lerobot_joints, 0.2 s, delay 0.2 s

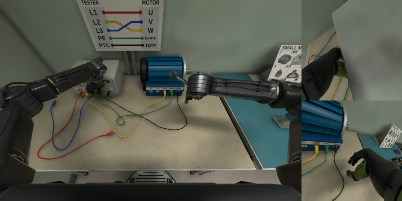R joints 85 46 -93 124 48 -100 116, 455 -194 143, 5 6 -100, 78 -62 0, 21, tips 15 28 124, 24 65 125, 6 65 125, -10 40 66, -21 39 60. L joints 77 39 -88 73 58 -94 133, 577 326 63, 13 -17 -98, 8 -98 18, 0, tips 19 -41 122, 23 -53 124, 5 -56 124, -10 -43 56, -22 -42 51. Torso joints 473. Base. Head 0 52. Camera 99 1 585, 62 0 -79, 0 -100 0
{"right_j1.pos": 84.6, "right_j2.pos": 46.3, "right_j3.pos": -92.8, "right_j4.pos": 124.1, "right_j5.pos": 48.1, "right_j6.pos": -99.6, "right_j7.pos": 116.1, "right_grip.pos": 22, "right_thumb_x.pos": 14.8, "right_thumb_y.pos": 28.4, "right_thumb_z.pos": 124.2, "right_index_x.pos": 23.5, "right_index_y.pos": 64.5, "right_index_z.pos": 125.4, "right_middle_x.pos": 6.3, "right_middle_y.pos": 64.8, "right_middle_z.pos": 125.3, "right_ring_x.pos": -9.8, "right_ring_y.pos": 40.2, "right_ring_z.pos": 65.9, "right_little_x.pos": -21.4, "right_little_y.pos": 38.7, "right_little_z.pos": 59.7, "left_j1.pos": 76.5, "left_j2.pos": 38.7, "left_j3.pos": -87.7, "left_j4.pos": 72.6, "left_j5.pos": 57.7, "left_j6.pos": -93.9, "left_j7.pos": 132.8, "left_grip.pos": 0, "left_thumb_x.pos": 19.4, "left_thumb_y.pos": -41.4, "left_thumb_z.pos": 122.0, "left_index_x.pos": 22.6, "left_index_y.pos": -52.7, "left_index_z.pos": 123.9, "left_middle_x.pos": 5.2, "left_middle_y.pos": -56.2, "left_middle_z.pos": 124.0, "left_ring_x.pos": -9.9, "left_ring_y.pos": -43.1, "left_ring_z.pos": 55.9, "left_little_x.pos": -22.0, "left_little_y.pos": -42.0, "left_little_z.pos": 51.2, "t1.pos": 472.8, "forward.pos": 0.0, "left.pos": 0.0, "turn_left.pos": 0.0, "pan.pos": 0.0, "tilt.pos": 51.6}

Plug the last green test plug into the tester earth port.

{"right_j1.pos": 84.6, "right_j2.pos": 46.3, "right_j3.pos": -92.8, "right_j4.pos": 123.9, "right_j5.pos": 48.1, "right_j6.pos": -99.5, "right_j7.pos": 116.0, "right_grip.pos": 22, "right_thumb_x.pos": 15.0, "right_thumb_y.pos": 28.4, "right_thumb_z.pos": 124.2, "right_index_x.pos": 23.1, "right_index_y.pos": 64.8, "right_index_z.pos": 125.4, "right_middle_x.pos": 5.9, "right_middle_y.pos": 64.9, "right_middle_z.pos": 125.3, "right_ring_x.pos": -9.9, "right_ring_y.pos": 40.2, "right_ring_z.pos": 65.7, "right_little_x.pos": -21.0, "right_little_y.pos": 39.2, "right_little_z.pos": 59.4, "left_j1.pos": 76.6, "left_j2.pos": 38.6, "left_j3.pos": -87.6, "left_j4.pos": 72.4, "left_j5.pos": 57.7, "left_j6.pos": -93.8, "left_j7.pos": 132.6, "left_grip.pos": 0, "left_thumb_x.pos": 18.4, "left_thumb_y.pos": -57.4, "left_thumb_z.pos": 115.0, "left_index_x.pos": 21.6, "left_index_y.pos": -44.7, "left_index_z.pos": 120.9, "left_middle_x.pos": 5.2, "left_middle_y.pos": -47.2, "left_middle_z.pos": 120.0, "left_ring_x.pos": -9.9, "left_ring_y.pos": -43.1, "left_ring_z.pos": 56.9, "left_little_x.pos": -21.0, "left_little_y.pos": -41.0, "left_little_z.pos": 52.2, "t1.pos": 472.6, "forward.pos": -0.1, "left.pos": 0.0, "turn_left.pos": 0.0, "pan.pos": 0.1, "tilt.pos": 51.6}
